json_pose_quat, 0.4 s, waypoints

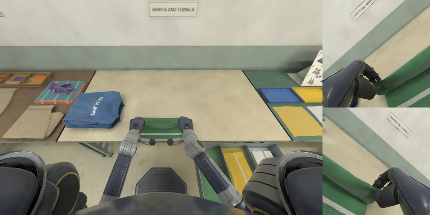R 417 -121 892, 41 2 -91, 91 5 41, 2, tips 15 42 122, 21 59 126, 4 60 125, -13 53 122, -27 55 109. L 416 119 893, 40 -2 -92, -91 5 -40, 0, tips 16 -41 123, 22 -57 126, 4 -55 126, -13 -49 121, -27 -51 109. Base. Head 0 54. Camera 104 -1 1520, 58 0 -81, 0 -100 0
{"right": {"position": [0.417, -0.121, 0.892], "rotation": [0.143, 0.673, 0.709, 0.150], "gripper": 0.002, "thumb": [0.015, 0.042, 0.122], "index": [0.021, 0.059, 0.126], "middle": [0.004, 0.060, 0.125], "ring": [-0.013, 0.053, 0.122], "little": [-0.027, 0.055, 0.109]}, "left": {"position": [0.416, 0.119, 0.893], "rotation": [0.143, -0.675, 0.709, -0.148], "gripper": 0.000, "thumb": [0.016, -0.041, 0.123], "index": [0.022, -0.057, 0.126], "middle": [0.004, -0.055, 0.126], "ring": [-0.013, -0.049, 0.121], "little": [-0.027, -0.051, 0.109]}, "base": [0.000, 0.000, 0.000], "head": [0.000, 0.950]}

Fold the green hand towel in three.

{"right": {"position": [0.379, -0.121, 0.860], "rotation": [0.186, 0.663, 0.699, 0.195], "gripper": 0.000, "thumb": [0.017, 0.052, 0.118], "index": [0.020, 0.048, 0.122], "middle": [0.004, 0.055, 0.123]}, "left": {"position": [0.379, 0.120, 0.861], "rotation": [0.188, -0.664, 0.697, -0.194], "thumb": [0.017, -0.055, 0.117], "index": [0.020, -0.045, 0.122], "middle": [0.004, -0.050, 0.123]}, "head": [0.002, 0.950]}
